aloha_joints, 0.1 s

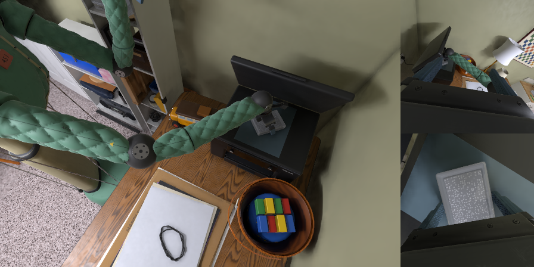R joints 64 27 -59 47 -126 65 17, 1103 -378 262, 37 -1 -93, -2 -100 0, 110. L joints 46 -11 -15 123 -143 98 11, 716 -96 781, 54 -78 -32, -74 -62 25, 110. Torso joints 946. Camera 668 -797 1121, 11 47 -88, 96 -29 -4
[0.795, -0.185, -0.254, 2.154, -2.504, 1.711, 0.196, 1.00, 1.109, 0.479, -1.023, 0.828, -2.198, 1.141, 0.298, 1.00, 0.946]

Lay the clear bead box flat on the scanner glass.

[0.794, -0.185, -0.255, 2.154, -2.504, 1.712, 0.196, 1.00, 1.109, 0.506, -1.023, 0.886, -2.197, 1.169, 0.324, 1.00, 0.946]
